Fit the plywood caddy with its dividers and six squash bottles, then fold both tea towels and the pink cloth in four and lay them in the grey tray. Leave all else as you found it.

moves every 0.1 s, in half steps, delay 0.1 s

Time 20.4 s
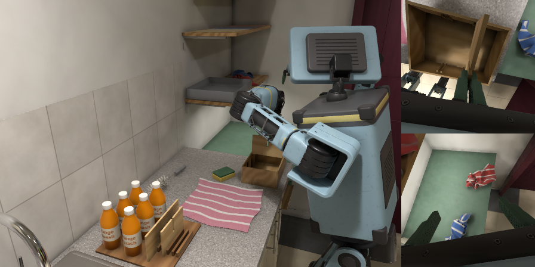C521 R629595690501579562600500498110e700562632 L584648599501600500540500591005e540583536

L500520500
L500522500
L500520500
L502526499
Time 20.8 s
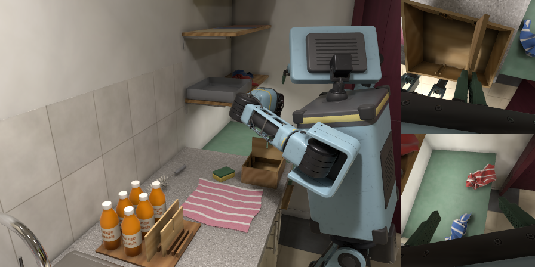C521 R629595690501579562600500498110e700562632 L583650599502600499540500592005e540585536

L504528499
L503520500
hold
hold
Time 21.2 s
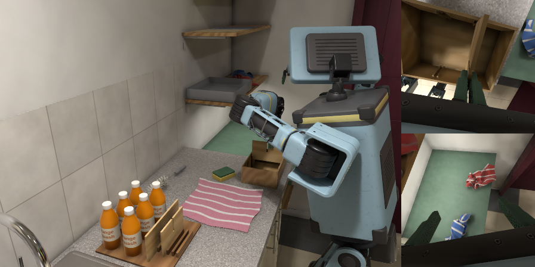C521 R629595690501579562600500498110e700562632 L584654599501600500540500591005e540587537

hold
hold
L500506500
L500512500
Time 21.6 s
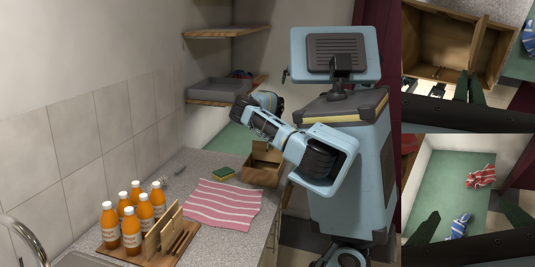C521 R629595690501579562600500498110e700562631 L584655599501600500540500591005e540587536

L500520500
L500524500
L500528500
L500528500
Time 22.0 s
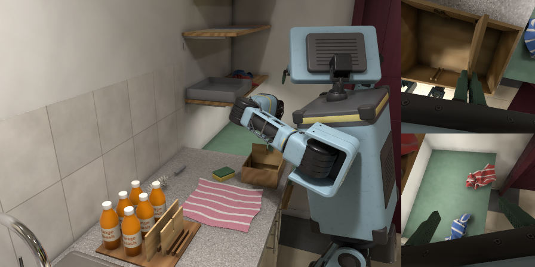C521 R629595690501579562600500498110e700562631 L584660599501600500540500591005e540590537

L500530500
L500530500
L500526500
L500520500
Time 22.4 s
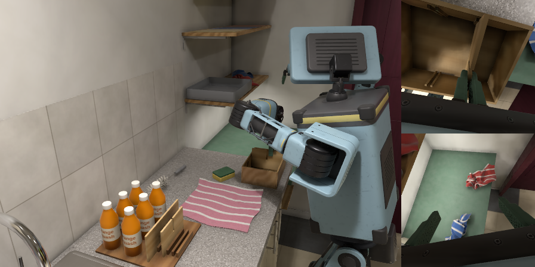C521 R629595690501579562600500498110e700562631 L584666599501600500540500591005e540593538

L498516501
L497514500
hold
hold
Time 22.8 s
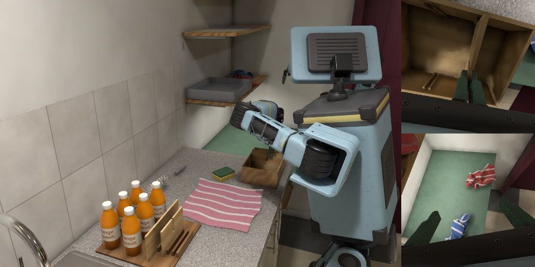C521 R629595690501579562600500498110e700562631 L584667599500600500540500592005e540593538

hold
hold
L497508500499500498517
L497502500
hold
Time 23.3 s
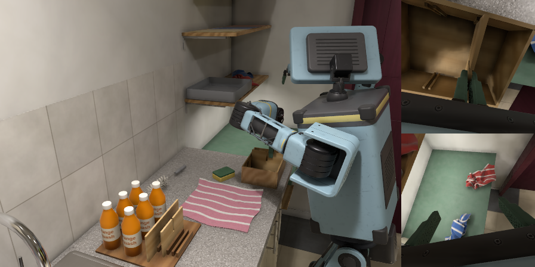C521 R629595690501579562600500498110e700562632 L584667599500600500540500592016e540594538

hold
hold
hold
hold
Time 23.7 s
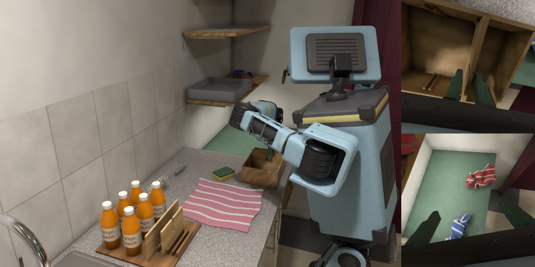C521 R629595690501579562600500498110e700562631 L584667599501600500540500592022e540594538

hold
hold
L502482499
L502460499
L500438500
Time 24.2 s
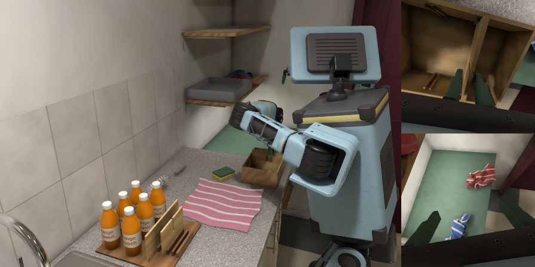C521 R629595690501579562600500498110e700562631 L584664599501600500540500592022e539591537

L496428495e500456487
L482428478500496500500
L466438458500490500500
L451458440499486498500
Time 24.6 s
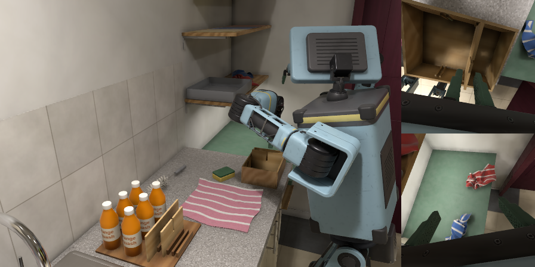C521 R629595690501579562600500498110e700561631 L581650596501600500538500592022e536582531

L444470432500484500500
L441478427500484500500
L441480427498484501500
L441482427498484501500e455480423
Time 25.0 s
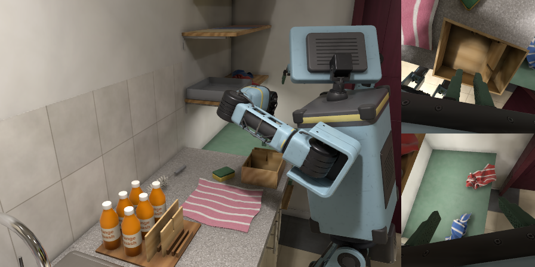C521 R629595690501579562600500498110e700562631 L569643581501600501527499596022e523578516

L439482428498482501500e460480419
L439484428499480498500e462488415
L439488428499476498500e466492414
L439496426498472501500
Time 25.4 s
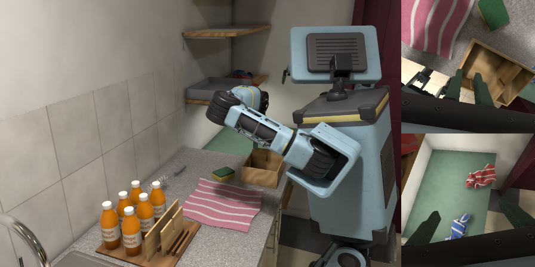C521 R629595690501579562600500498110e701562631 L556639566501600501514499599022e515574498

L438500427498468501500
L438498427500466500500
L438500427499466498500
L438500427499468498500e491506407
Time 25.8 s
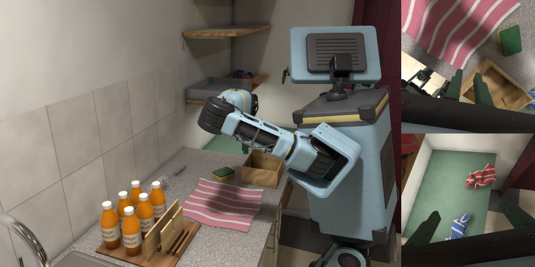C521 R629595690501579562600500498110e700562632 L542639550500600500489500599022e509576477

L438500427500468500500e498508409
L438500427498468501500e501512409
L438504427498468501500e505516414
L438502427500466500500
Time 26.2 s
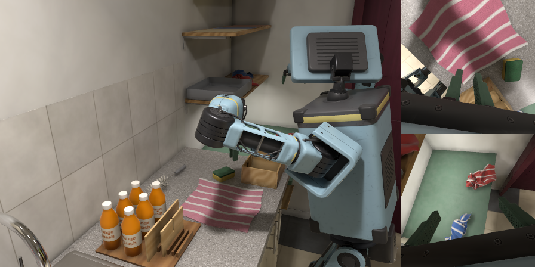C521 R629595690501579562600500498110e700562632 L528639535500600500466500594022e509579457

L439498428500466500500
L438498427498468501500
L438500427498468501500
L438502427499468498500
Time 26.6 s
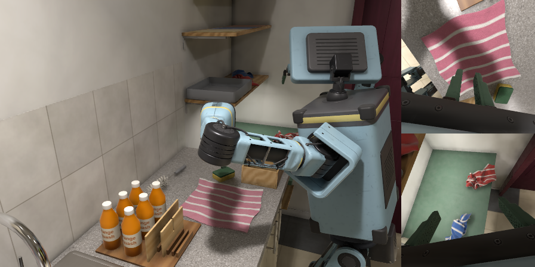C521 R629595690501579562600500498110e701562631 L515639519500600500444500583022e513585440

L438502427499468498500e525520436
L438500427498468501500
L438500430498466501500
L439502428500466500500
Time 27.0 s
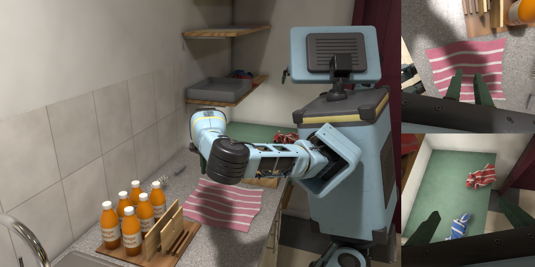C521 R629595690501579562600500498110e700562632 L501639504500600500425500567022e518590427

L439504428500468500500
L439512428498474501500
L438520430498478501500
L440530433500482500500
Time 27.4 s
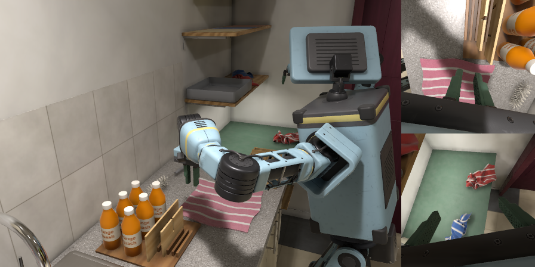C521 R629595690501579562600500498110e700562632 L487641489500600500413500548022e522596419

L445538439500486500500
L458548454498492501500
L473552470498494501500
L487544487
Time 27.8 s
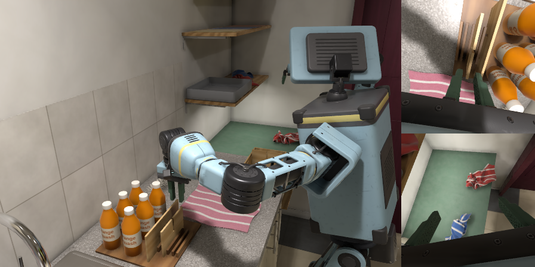C521 R629595690501579562600500498110e700562631 L477650477500600500409500540022e524600416

L496532495e500502500
L500516500e502496499
hold
hold
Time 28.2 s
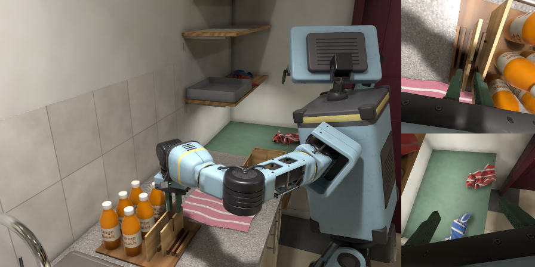C521 R629595690501579562600500498110e700561631 L476655476500600500408500539022e524600416

hold
L500508500
L500516500
L500524500
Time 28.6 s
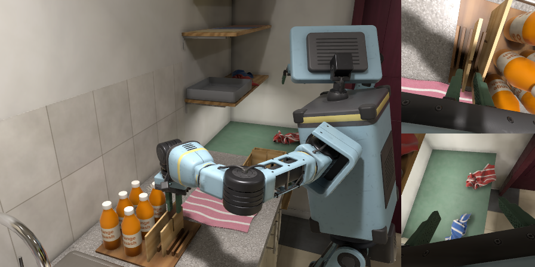C521 R629595690501579562600500498110e700561631 L476657476500600500408500539022e524600416

L500528500
L500532500
L500530500
L500524500
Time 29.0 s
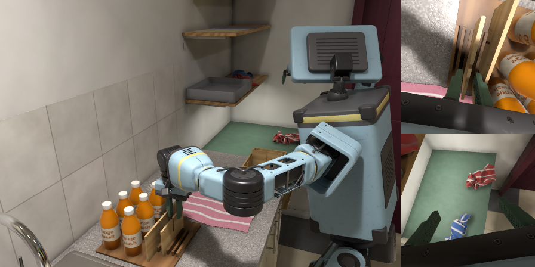C521 R629595690501579562600500498110e700561631 L476663476500600500408500539022e524601416

L500518500
hold
hold
hold
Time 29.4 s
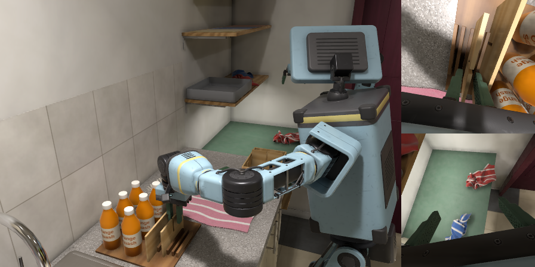C521 R629595690501579562600500498110e700561631 L476666476500600500408500539022e524602416

L500500500500500500478
hold
hold
hold
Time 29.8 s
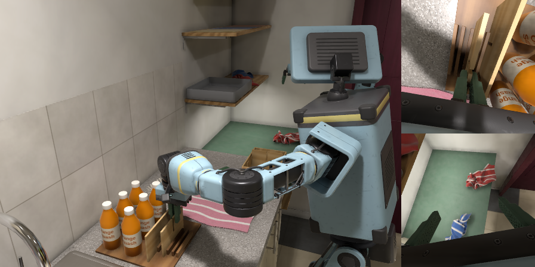C521 R629595690501579562600500498110e700561631 L476666476500600500408500539005e524602416

hold
hold
L500482500
L500460500
L500438500
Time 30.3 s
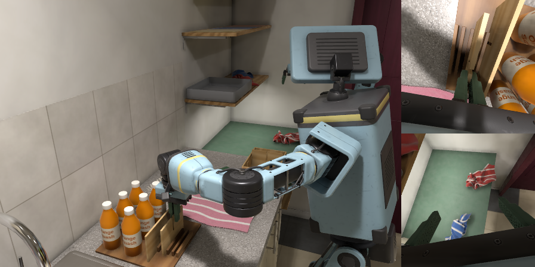C521 R629595690501579562600500498110e700561631 L476662476500600500408500539005e524601416

L500424500
L504412505
L512410511
L532428530500504500500e494476508
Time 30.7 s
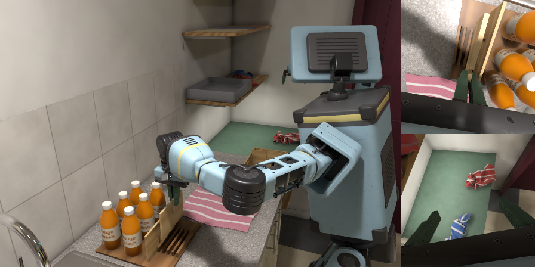C521 R629595690501579562600500498110e700561631 L477644477500600500408500539005e524598416

L555452548500506500500e493476511
L566470559500508500500
L570478564500510500500
L566488562500520497500
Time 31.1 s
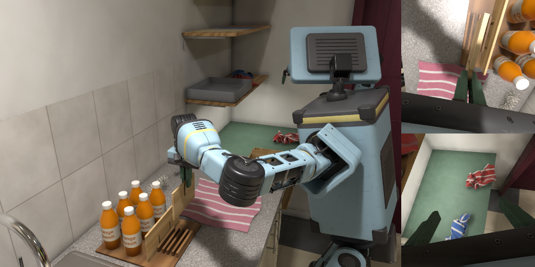C521 R629595690501579562600500498110e700562631 L490636489499600500411499545005e522594419

L561496562500530497500
L558500561502534499500
L558500561500534500500e481474536
L556500560500534500500e480472542
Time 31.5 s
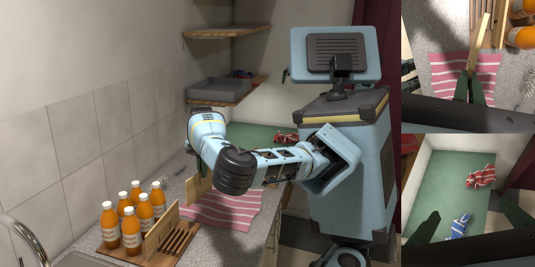C521 R629595690501579562600500498110e700562631 L503636502500600500423500564005e518590426

L555500561500534500500e480472545
L555502561502532499500e479476550
L556500560502532499500e480476552
L556502560500534500500e480478560
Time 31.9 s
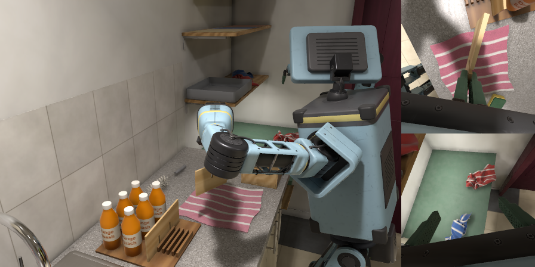C521 R629595690501579562600500498110e700562631 L516636514500600500442500581005e514584437

L558500561500534500500e481476562
L558498561500534500500e485472567
L556500560500534500500e486478568
L555498561502534499500e491476572
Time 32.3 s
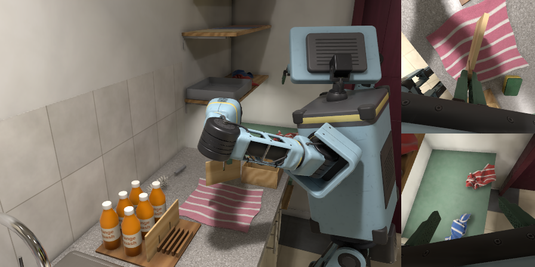C521 R629595690501579562600500498110e700562632 L528636527500600499464501593005e510578452

L556500560502532499500
L556504560500532500500
L555502561501534502500
L555500561500534500500
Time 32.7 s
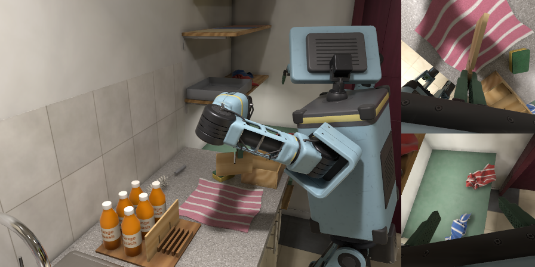C521 R629595690501579562600500498110e700562631 L540636540500600500489500599005e510575469

L556500560500534500500e509486581
L556500560502534499500e514488581
L556500560502532499500e518490579
L557502564500530500500
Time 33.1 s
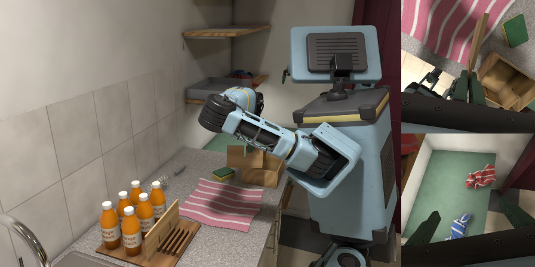C521 R629595690501579562600500498110e700562631 L553637553500600500514500599005e513572487

L557502567500528500500
L558504571500524500500
L559504576502518499500
L559504579502516499500
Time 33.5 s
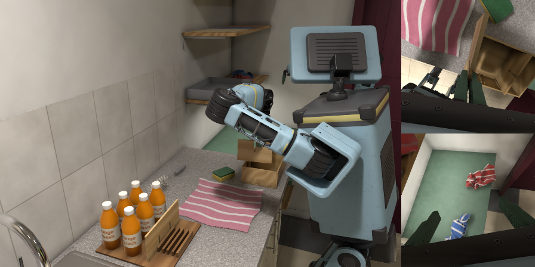C521 R629595690501579562600500498110e700562631 L566637568500600499531501595005e519573507

L556506575502516499500e547506580
L544522560500512500500e539512564
L530538540500508500500e524522545
L512540518e509520524
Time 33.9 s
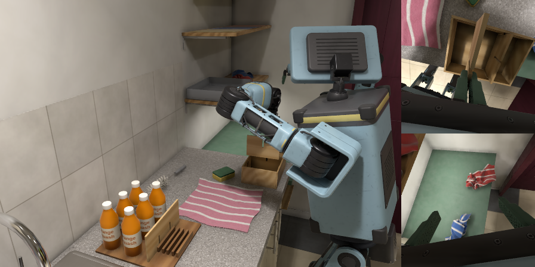C521 R629595690501579562600500498110e700561631 L576642581501600499540501592005e528576521

L502532506e501512507
L500516500
L500506500
hold
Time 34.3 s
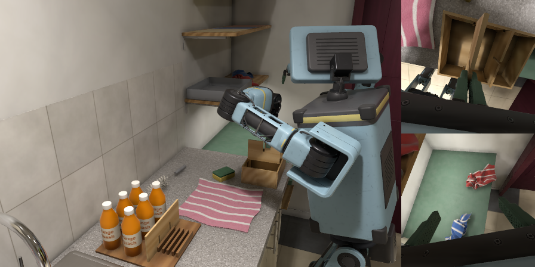C521 R629595690501579562600500498110e700561631 L576646582501600499540500591005e528578522

hold
L499498498
hold
L500500500
L500504500
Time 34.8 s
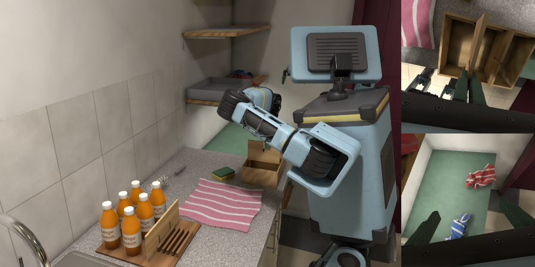C521 R629595690501579562600500498110e700561631 L576646581501600499540500591005e528578522

L499508498
L499512498
L499516498
L499524498
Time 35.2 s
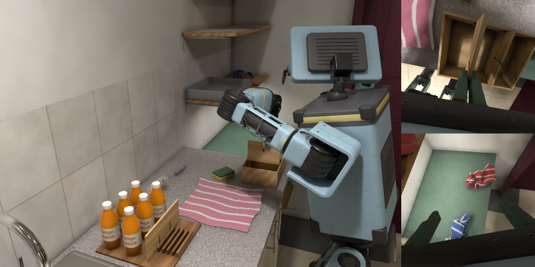C521 R629595690501579562600500498110e700561631 L576647581500600500540500591005e528578522

L499528498
L497532500
L497536500
L497538500
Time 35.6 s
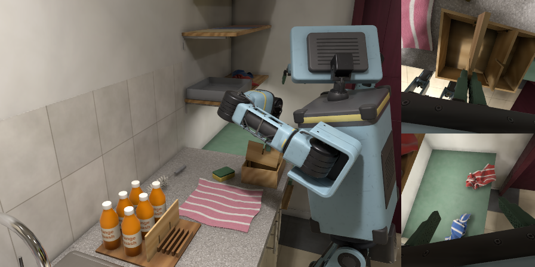C521 R629595690501579562600500498110e700561632 L576652581499600500541500591005e528581523

L497540500
L497544500
L496546501
L493542501
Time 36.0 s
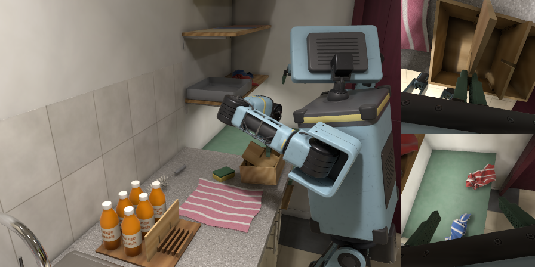C521 R629595690501579562600500498110e700561631 L577659581500600500541500591006e527585525

L493540501
L496534501
L494538499
L494542499
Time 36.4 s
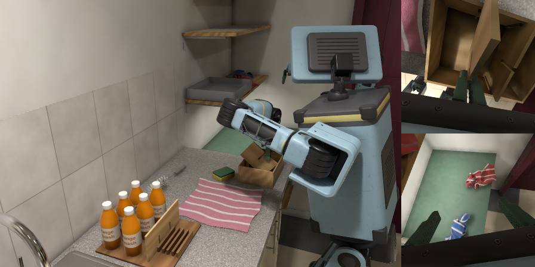C521 R629595689501579562600500498110e700561631 L576663581500600500541500591005e527587525

L499536498
hold
hold
hold
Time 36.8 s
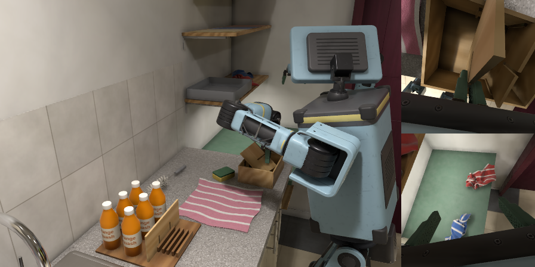C521 R629595690501579562600500498110e700561632 L576665582500600500541500591005e527588525

hold
L499510498
L499498498
L499480498
L499460498e501472492
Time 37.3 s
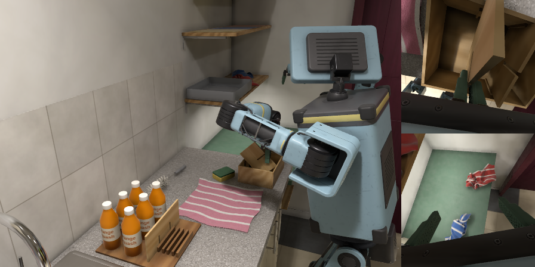C521 R629595690501579562600500498110e700562631 L576664581501600499540500591005e527588525

L500448500
L502446499
L500446500
L500446500
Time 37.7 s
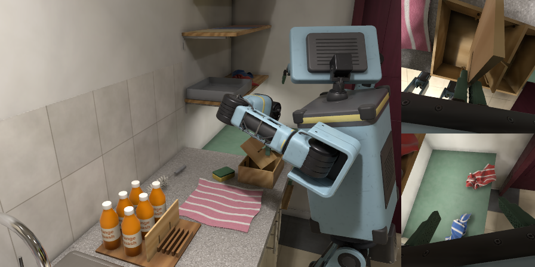C521 R629595690501579562600500498110e701562631 L576652581501600499540500591005e527581523

L500446500
L500446500
L500452500
L500460500
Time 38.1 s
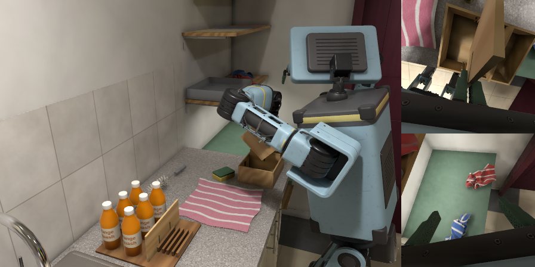C521 R629595690501579562600500498110e700562631 L576641581501600499541500591005e528576521

L500472500
L500482500
L500492500
hold
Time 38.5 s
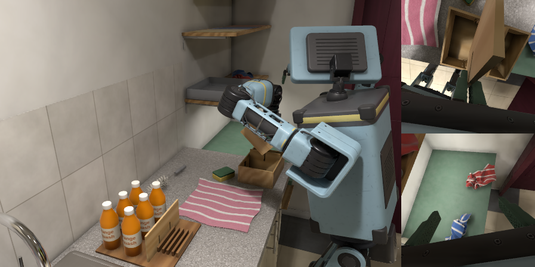C521 R629595690501579562600500498110e700562631 L576636581501600499540500591005e528574520

L500500500
hold
L499500498
L493502485499496496500
L485502466498492491500e474498465
L476504445497488487500
